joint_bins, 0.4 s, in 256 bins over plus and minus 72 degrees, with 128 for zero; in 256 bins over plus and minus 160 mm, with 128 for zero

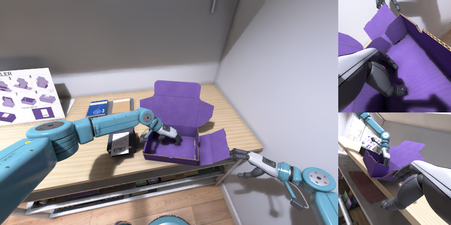R joints -16 26 22 107 97 -70 -60, 338 -274 867, 14 55 -82, 67 56 49, 66, tips 15 6 124, 21 87 126, 4 87 125. L joints 68 18 -90 70 95 -44 -48, 477 -1 817, 1 -1 -100, -3 100 -1, 51, tips 15 -14 124, 21 -79 125, 4 -79 125. Torso joints 339. Base. Head 0 46. Camera 137 0 1396, 70 0 -72, 0 -100 0

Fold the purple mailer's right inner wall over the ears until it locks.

145 140 114 134 125 118 131 175 128 128 128 128 128 128 128 128 128 128 128 128 128 128 128 128 127 128 128 128 128 128 128 129 128 128 128 128 128 128 128 128
